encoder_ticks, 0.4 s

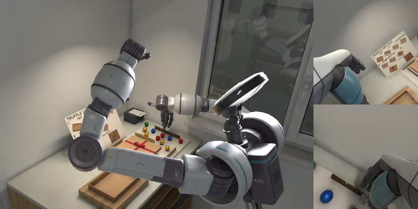R joints 97 53 -79 88 -132 105 -64, 779 -465 946, -1 1 -100, 7 -100 -1, 14, tips 21 41 154, 34 76 155, 9 76 154. L joints 123 45 -50 111 78 -115 56, 621 192 1435, 0 0 -100, -100 0 0, 119, tips 21 14 152, 30 -130 154, 6 -130 154. Torso joints 475. Base. Camera -295 1077 1971, 55 -72 -42, -77 -63 7
3152,2651,1146,3050,548,3247,1324,14,21,41,154,34,76,155,9,76,154,3448,2558,1483,3310,2935,739,2690,119,21,14,152,30,-130,154,6,-130,154,475,0,0,2048

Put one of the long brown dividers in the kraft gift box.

3148,2640,1141,3003,533,3218,1312,15,21,40,154,34,76,155,9,76,155,3447,2559,1483,3309,2935,740,2689,119,21,14,152,30,-130,154,6,-130,154,475,0,0,2048
